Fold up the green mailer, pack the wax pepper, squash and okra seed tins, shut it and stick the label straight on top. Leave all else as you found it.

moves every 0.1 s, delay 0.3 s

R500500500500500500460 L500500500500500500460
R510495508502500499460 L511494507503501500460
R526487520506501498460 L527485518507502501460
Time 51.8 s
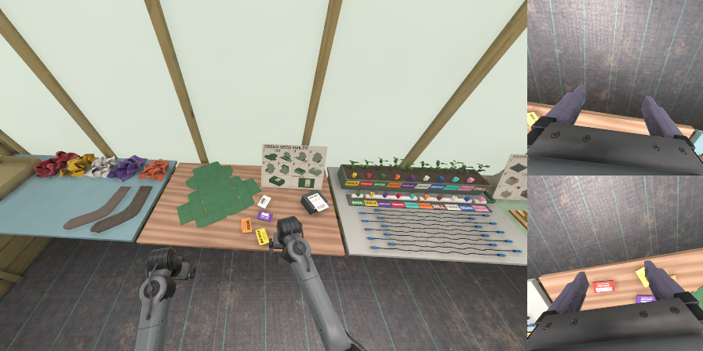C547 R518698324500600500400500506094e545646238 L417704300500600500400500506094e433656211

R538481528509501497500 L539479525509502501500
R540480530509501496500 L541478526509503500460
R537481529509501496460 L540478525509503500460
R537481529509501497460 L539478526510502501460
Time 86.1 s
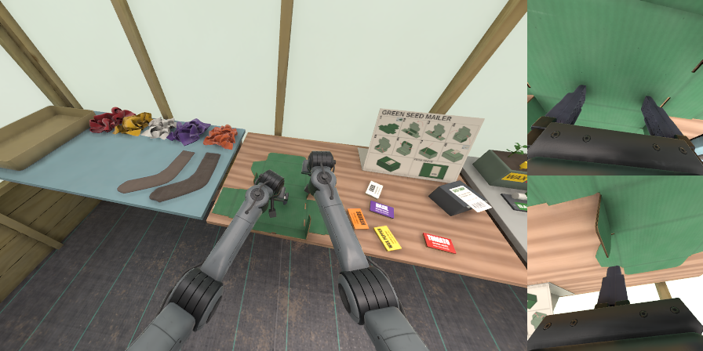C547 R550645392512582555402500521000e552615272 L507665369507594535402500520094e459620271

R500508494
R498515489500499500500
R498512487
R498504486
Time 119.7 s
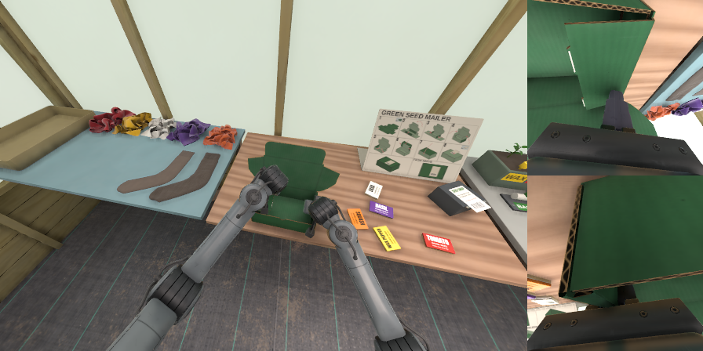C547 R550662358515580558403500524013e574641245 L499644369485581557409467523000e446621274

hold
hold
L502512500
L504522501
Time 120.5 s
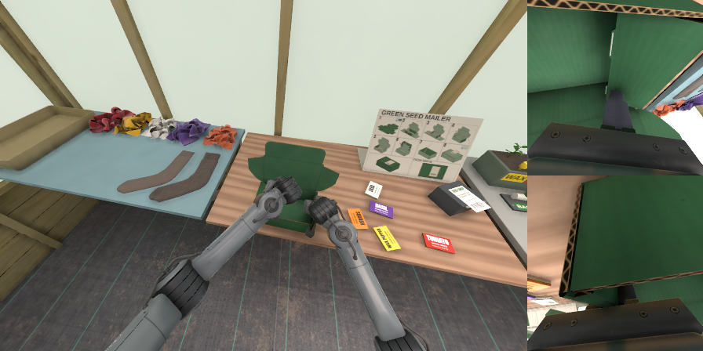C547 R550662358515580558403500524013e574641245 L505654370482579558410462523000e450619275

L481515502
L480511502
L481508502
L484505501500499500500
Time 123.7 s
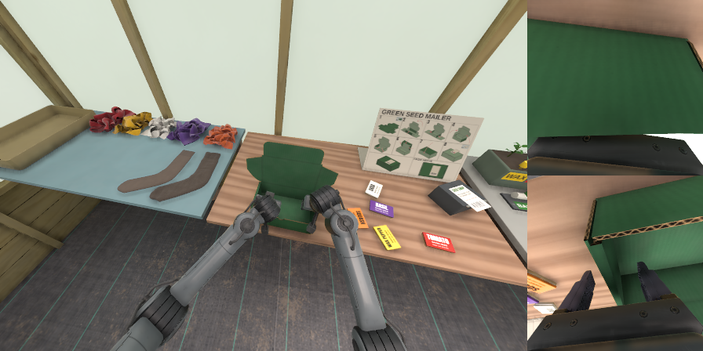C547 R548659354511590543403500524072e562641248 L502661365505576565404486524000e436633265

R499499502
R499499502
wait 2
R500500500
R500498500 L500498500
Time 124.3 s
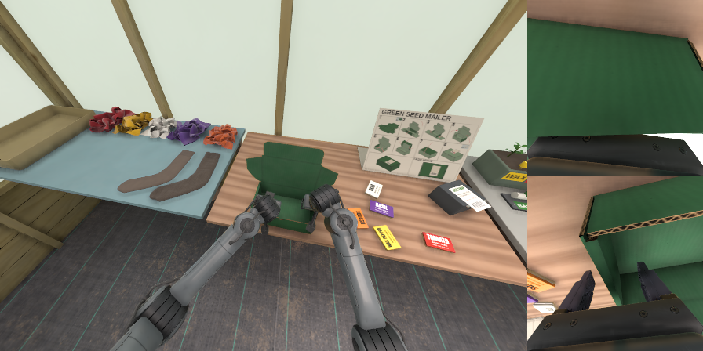C547 R547658354511590543403500524072e562640249 L502661365505576565404486524000e436633265

R500492500e500492501 L500492500e499492501
R500485500e500484500 L500485500e499483501
R500479501e500479500 L500479501e500479500
R500476501e499478501 L500476500e501479500
R500476500e499479501 L500476500e501479500
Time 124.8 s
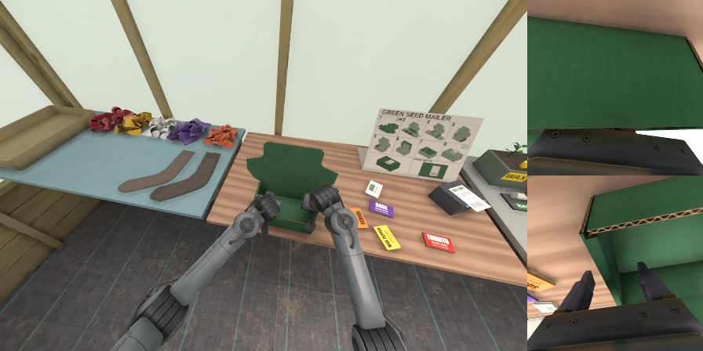C547 R547658354511590543403500524072e561639249 L502660365505576565404486524000e436632265

R500477500e499479501 L500478500e500479501
R500479500e499480500 L500480500e500480500
R500481500e500480500 L500480500e500480500
R500482499e500480500 L500481500e500480500
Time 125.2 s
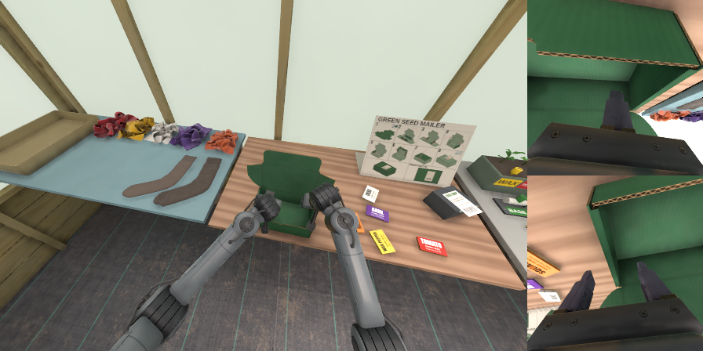C547 R547656354511590543403500524072e561640250 L502659365505576565404486523000e436633265

R501481500e500480500 L500481500e500480500
R500481500e500480499 L500481500e500480500
R500480500e500480499 L500481500e500480500
R500481500e500480500 L500482500e500480500
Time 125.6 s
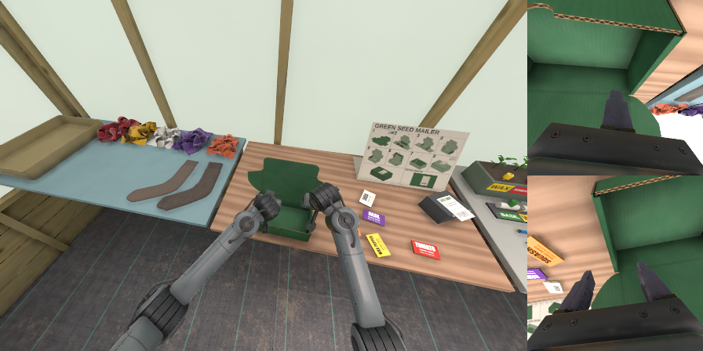C547 R547657354511590543403500524072e561638250 L502659365505576565404486524000e436632265

R500485500e501481499 L500485500e499481500
R500492500e502487498 L500492500e499486499
hold
hold
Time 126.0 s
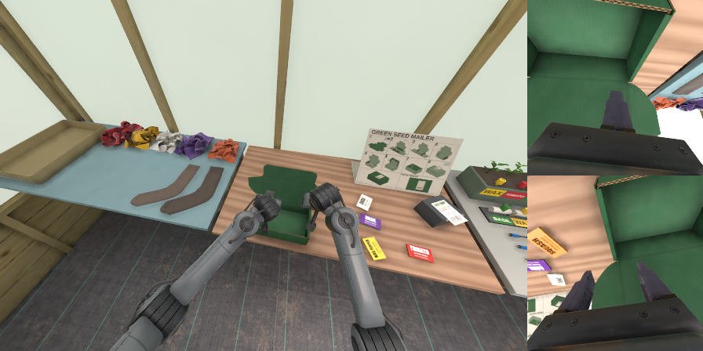C547 R547657354511590543403500524072e561639250 L502660365505576565404486524000e436632265

hold
hold
hold
L500499500 B499498503
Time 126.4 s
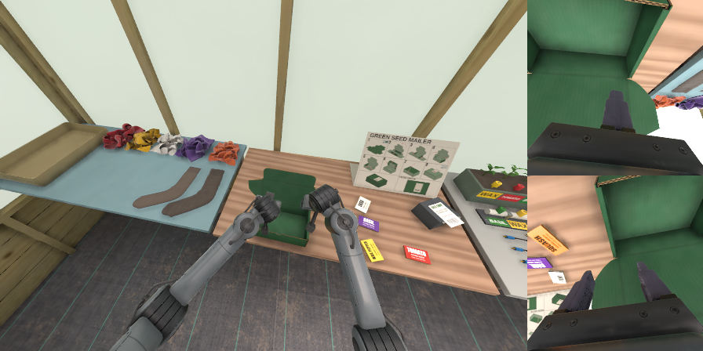C547 R547659354511590542403500524072e562640249 L502662365505576565404486524000e436633265

B496490512
B491480525
B486469538
B483460549
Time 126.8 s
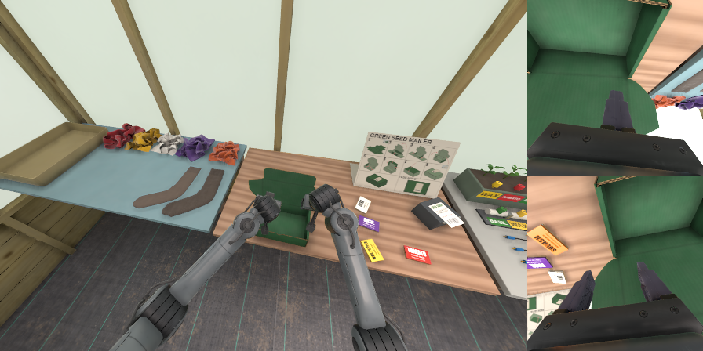C547 R547658354511590543403500524072e562640249 L502661365505576565404486524000e437633264

B481453559
B479447566
B477442571
B476440573
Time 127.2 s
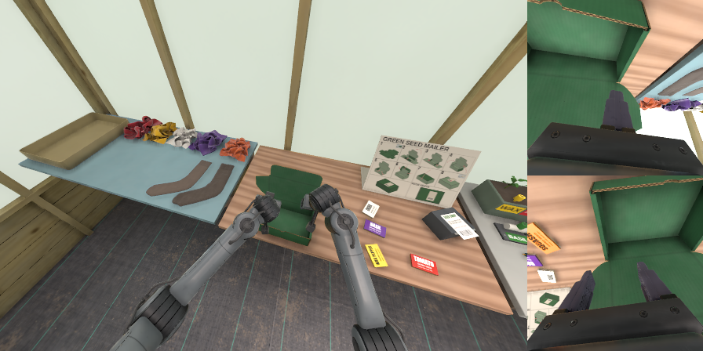C547 R547659354511590542403500524072e563640250 L502661365505576565404486524000e437633262

B477441572
B478444570
B479448565
B481454558
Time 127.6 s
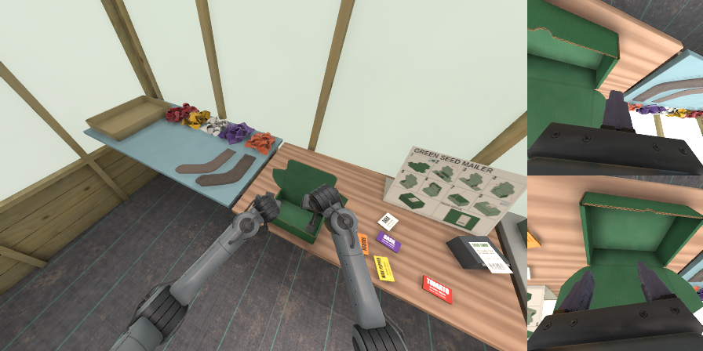C547 R547659354511590542403501524072e562640250 L502661364505576565404486524000e436633265

B484461548
B486471537
B489483525
B494494512
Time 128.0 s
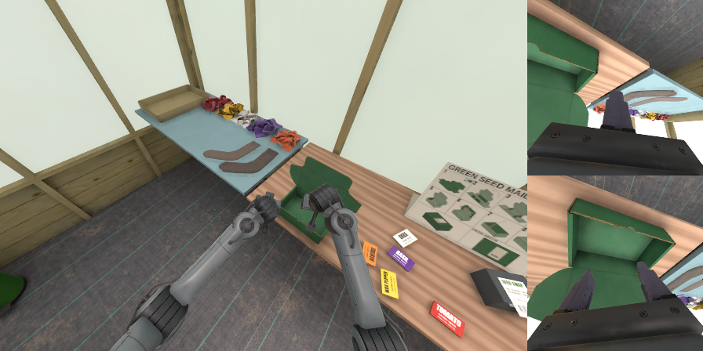C547 R547659354511590542403501524072e562640250 L502661365505576565404486524000e437633263

hold
hold
hold
hold
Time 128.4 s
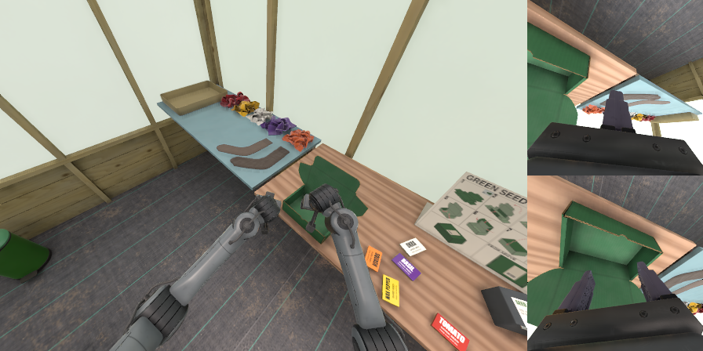C547 R547659354511590542403500524072e561640249 L502661364505576565404486524000e436633265

hold
hold
hold
hold
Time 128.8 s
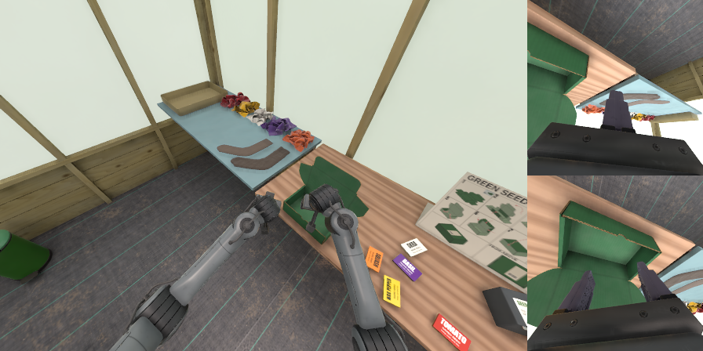C547 R547658354511590543403500524072e562640249 L502661365505576565404486524000e436633265

R517508490498503501500
R534516480496506502500
R541519475496507502500
R541518475496507501500
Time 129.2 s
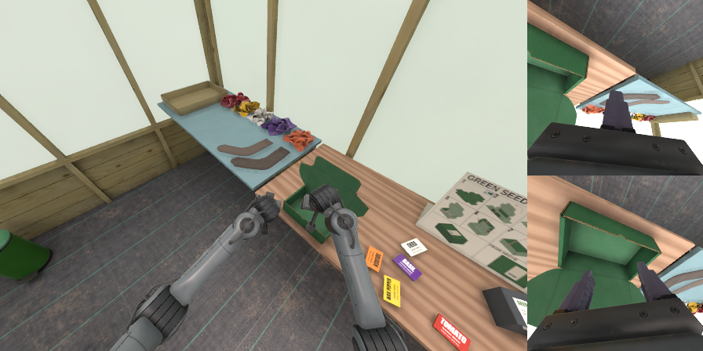C547 R552661351511591540404500527072e562641248 L502661365505576565404486523000e436633265

R540518477496507501500
R539517477496507502500
R540516476496507502500
R540516476495506502500
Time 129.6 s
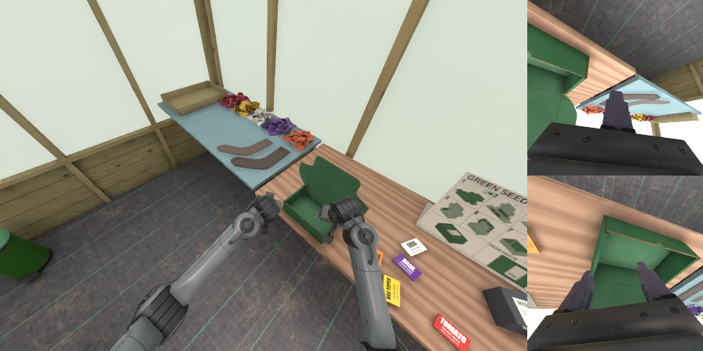C547 R568668342512593534407499536072e565646238 L502661365505576565404486524000e436633265

R541515476495507502500
R541513477496507501500
R541513476496507501500
R541513475496507501500
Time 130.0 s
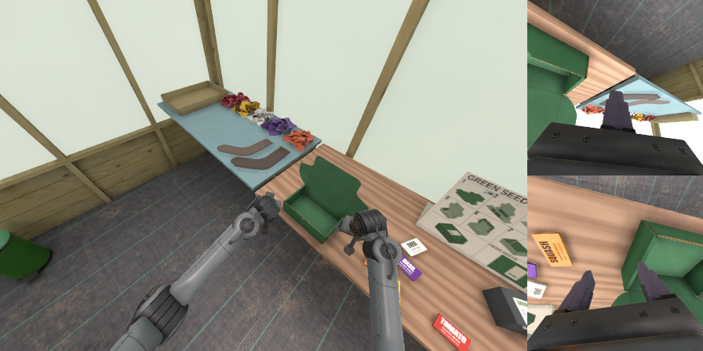C547 R586675331512596527411499545072e565649232 L502661365505576565404486524000e436633265

R541512475496507502500
R538511477496506502500
R523506487497504501500
R507502496
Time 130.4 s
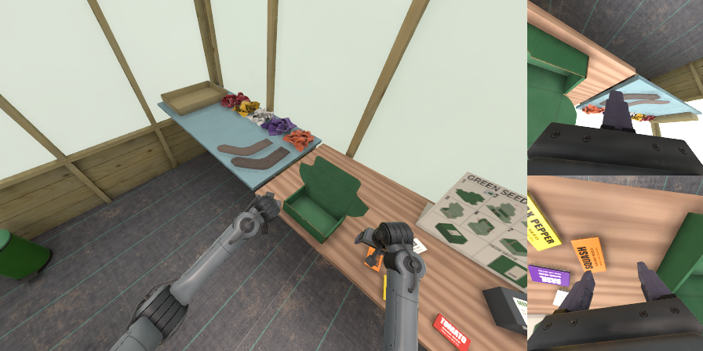C547 R605681320512597520416499554072e568651228 L502661365505576565404486524000e436633265

hold
hold
hold
hold
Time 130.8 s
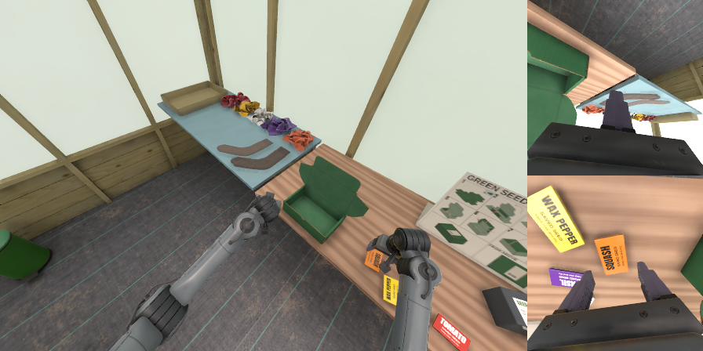C547 R611683316511598517418500557072e569651228 L502661365505576565404486524000e436633265

R501515500
R502529500
R502531499
R501526499501500499478
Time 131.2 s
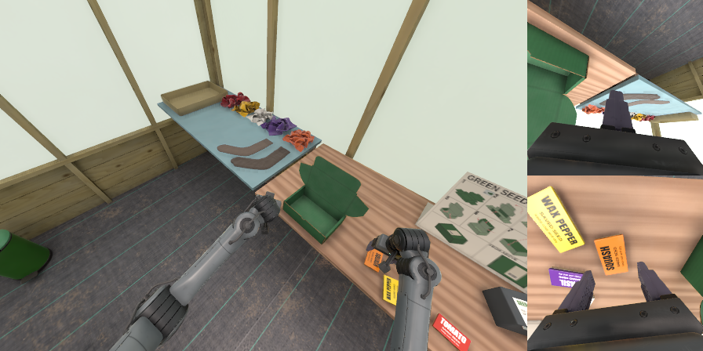C547 R611685316512598517418500557072e570651227 L502661365505576565404486524000e436633265

R500518500
R500511500
R500505501
hold
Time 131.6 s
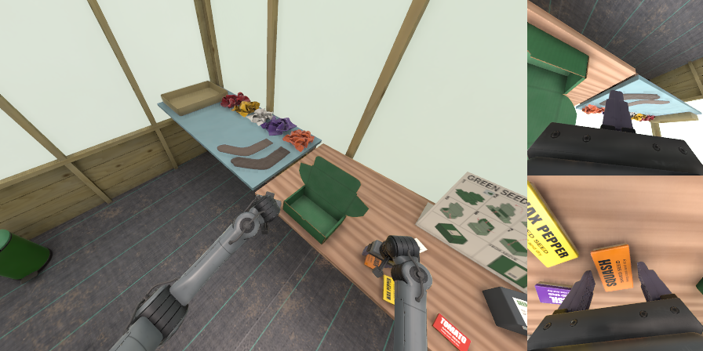C547 R611697316512598517418500557072e572651223 L502661365505576565404486524000e436633265

hold
R500498500
R499492500
R497483502500500500493
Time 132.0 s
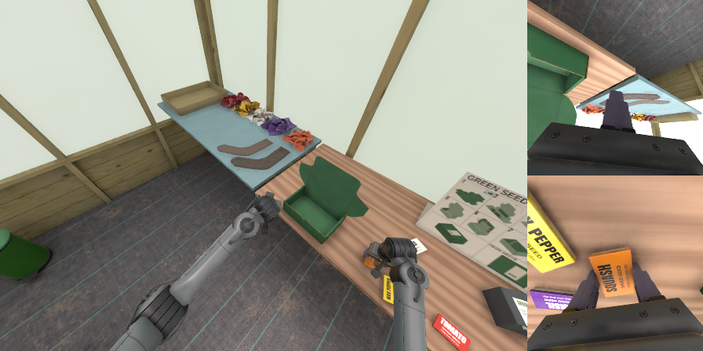C547 R611698316512598517418500557055e572651223 L502661365505576565404486524000e436633265

R491471509500501500500
R485464513500502500504
R488475510
R496492503
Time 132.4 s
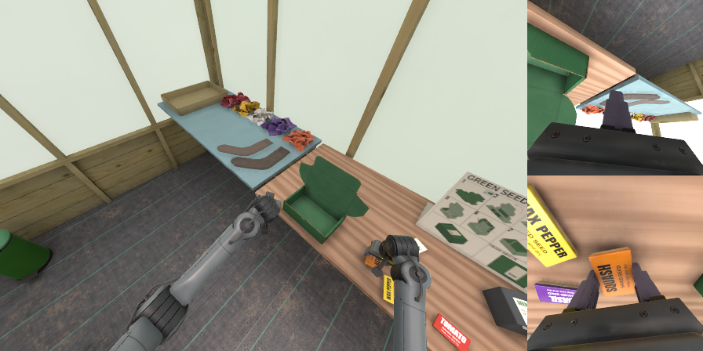C547 R609691318513598517418500558055e571651226 L502661365505576565404486524000e436633265

hold
hold
hold
hold
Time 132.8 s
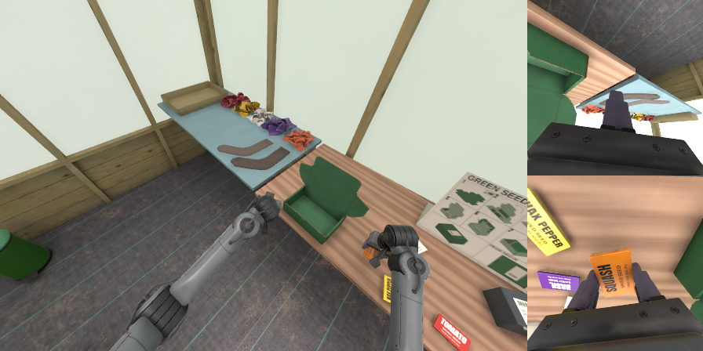C547 R606684320513598517419500559055e570650228 L502661365505576565404486524000e436633265

hold
hold
R483490512500503500500
R465481523500505500500
R458479529500506500500
